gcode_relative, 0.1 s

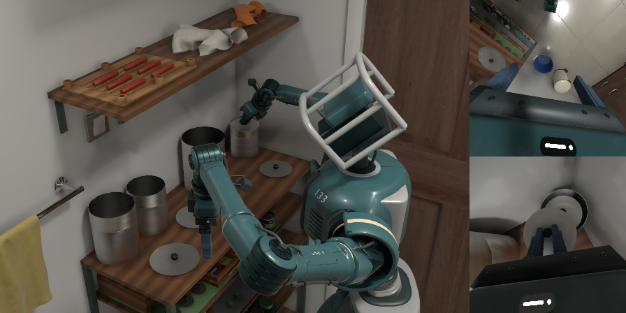R 354 -743 171, 45 -42 -79, -69 -73 -1, 17. L 379 171 329, 0 0 -100, 0 100 0, 110. Base. Camera 224 1253 1176, 7 -86 -50, -100 -7 -2

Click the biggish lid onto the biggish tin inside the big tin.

T1 G91 G1 X0.0 Y0.0 Z0.0 A0.0 B0.0 C0.0 S0.2
